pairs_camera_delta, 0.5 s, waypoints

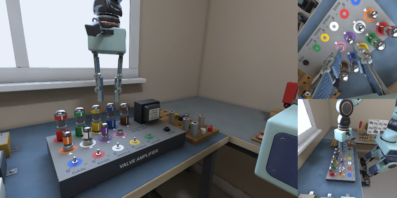R -119 -12 453, -5 97 24, -99 -3 -11, 32. Base. Camera 297, 5 -97 -24

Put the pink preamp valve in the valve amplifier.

position x=+102 y=-26 z=+76 rotation rx=-0.5 ry=+5.7 rz=+1.2 | base forward=+0 left=+0 turn_left=+0.0
